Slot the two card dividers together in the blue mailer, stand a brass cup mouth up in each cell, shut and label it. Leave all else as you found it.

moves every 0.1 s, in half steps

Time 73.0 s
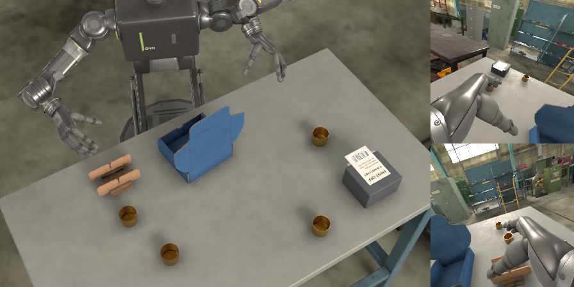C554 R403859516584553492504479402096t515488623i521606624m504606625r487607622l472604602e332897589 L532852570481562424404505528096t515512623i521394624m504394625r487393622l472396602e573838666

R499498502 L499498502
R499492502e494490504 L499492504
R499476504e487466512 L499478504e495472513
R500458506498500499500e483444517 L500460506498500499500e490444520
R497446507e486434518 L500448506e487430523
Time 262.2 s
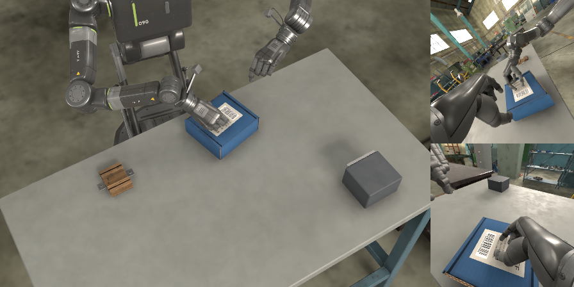C554 R498889556541583539570499429012t515527625i516566625m507543574r490540566l478539560e385869562 L528863580472593475561538569032t515486624i515421625m506457574r490459566l478461559e569842681

R467510468501504503500
R460508459t499500500
R458508454501504503500i498502500
R457508451499504502500
R454508452499504502500i498503500
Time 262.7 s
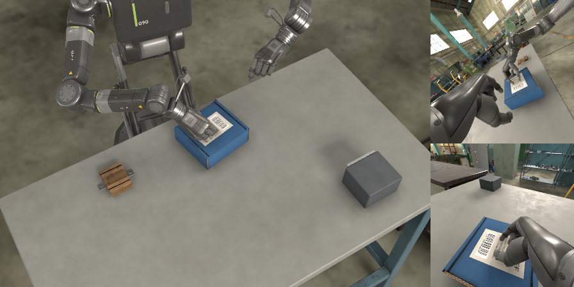C554 R489889545542583538568499427012t516527625i515566625m507543574r490540566l478539560e377868561 L528863579472593475561538569032t515486624i515421625m506457574r490459566l478461559e569842681

R454508452501504503500
R454510452501506503500t498500499
R457508456i499503501e472492500
R461508461501504503500
R468508466t499500500
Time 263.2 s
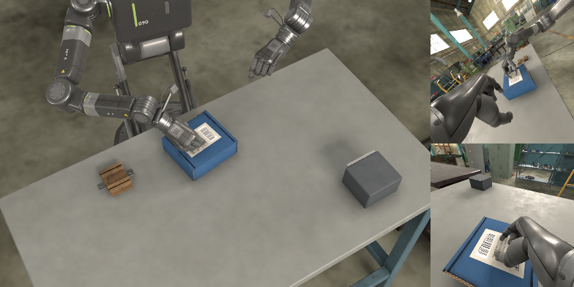C554 R479889534543583536566499425012t514527624i515566625m507543574r490540566l478539560e370867561 L528863580472593475561538569032t515486624i515421625m506457574r490459566l478461559e569842681

R477510476t500505499i500497499m500500499r500500499l500500499
R484510485501502503500t501509498i501492498m500500497r500500497l501500497
R490508494t501509498r500500498l501500498
R494504498t500503500i500497500
R496498500t499494501i499506501m500500501r500500501l500500501
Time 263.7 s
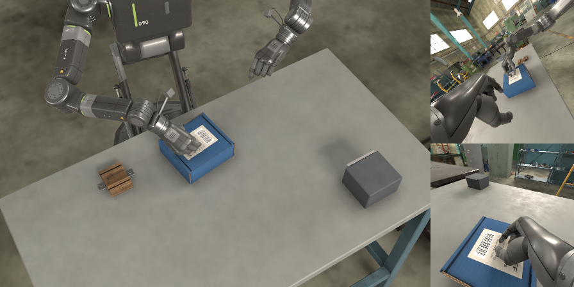C554 R477889531543583536565500424001t516535622i516559624m507543572r490540564l479539557e369867561 L528863579472593475561538569032t515486624i515421625m506457574r490459566l478461559e569842681

R497488501t499487502i499512502m500500502r500500502l500500502
R494476500t499491502i499509502
R485458490t500491501i499510501m499500502
R469444480t500489500i499511500
R448442467i500509500
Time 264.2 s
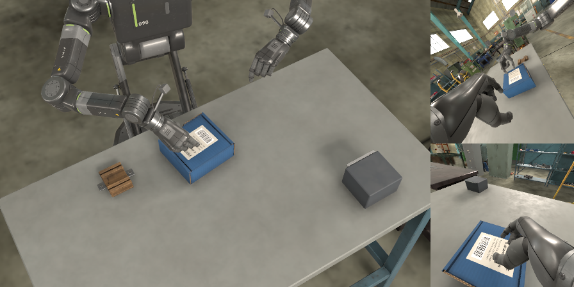C554 R473880528542583536565500424027t515518624i515577626m506543575r490540566l479539559e367863560 L528863579472593475561538569032t515486624i515421625m506457574r490459566l478461559e569842681

R430448460
R420454456
R417456455
R417456455e462472505
R423458460
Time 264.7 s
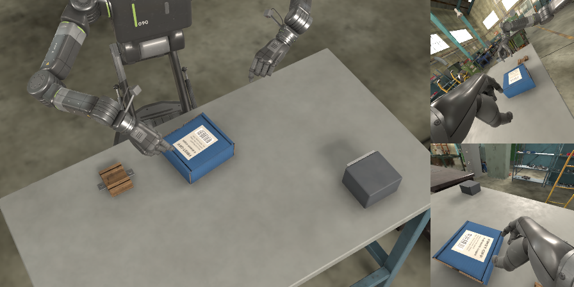C554 R452868516542583536565500424032t515514624i515579626m506543575r490540566l479539559e358857561 L528863579472593475561538569032t515486624i515421625m506457574r490459566l478461559e569842681

R449470476
R481490493
hold
hold
hold
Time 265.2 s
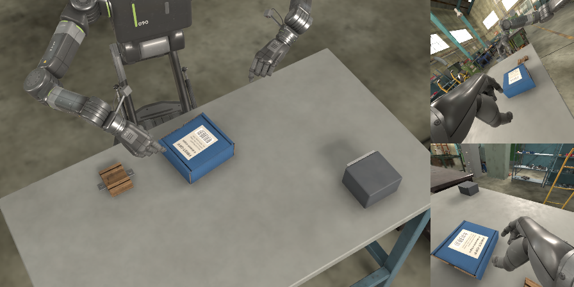C554 R448866514542583536565500424032t515514624i515579626m506543575r490540566l479539559e355854561 L528863579472593475561538569032t515486624i515421625m506457574r490459566l478461559e569842681

hold
hold
hold
hold
hold
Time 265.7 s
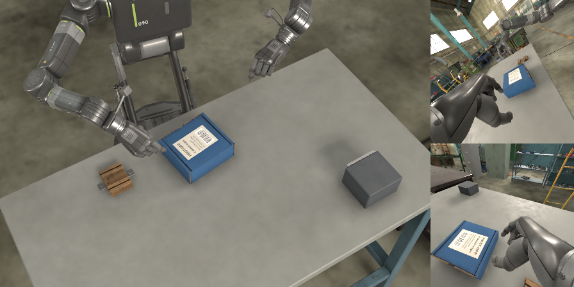C554 R448866514542583536565500424032t515514624i515579626m506543575r490540566l479539559e355854561 L528863579472593475561538569032t515486624i515421625m506457574r490459566l478461559e569842681

hold
hold
hold
hold
hold
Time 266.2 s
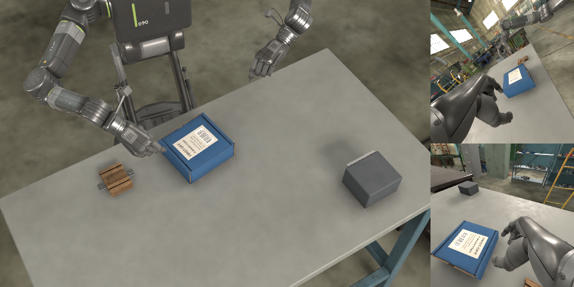C554 R448866514542583536565500424032t515514624i515579626m506543575r490540566l479539559e355854561 L528863579472593475561538569032t515486624i515421625m506457574r490459566l478461559e569842681

done
